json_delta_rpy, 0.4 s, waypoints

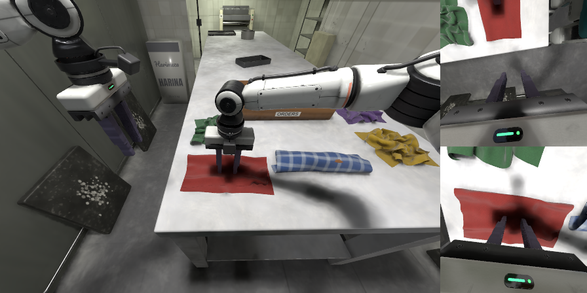R 454 -25 19, 0 0 -100, -5 -100 0, 40. L 429 230 161, 0 0 -100, -100 -1 0, 40. Base. Head 0 45. Camera 151 0 429, 71 0 -71, 0 -100 0

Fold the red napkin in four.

{"right": {"position": {"x": -0.7, "y": 0.2, "z": -6.0}, "rotation": {"roll": 0.0, "pitch": -0.1, "yaw": 0.1}}, "left": {"position": {"x": 0.0, "y": -0.1, "z": -0.2}}, "head": {"pan": -0.1, "tilt": 0.0}}
